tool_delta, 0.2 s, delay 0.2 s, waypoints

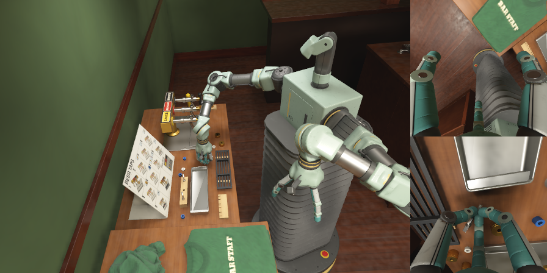R -95 1187 1179, 1 100 0, -79 1 61, 2, tips 0 -11 147, 6 5 146, -7 5 146. L 240 753 570, 0 100 0, -98 0 21, 142, tips 0 82 147, 71 -41 147, -71 -41 147. Base. Camera 1204, -5 65 76, 100 8 0

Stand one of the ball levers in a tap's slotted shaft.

R506501501500500502498t500505498i495497497m504496497 L499500500500500501500 B499500500
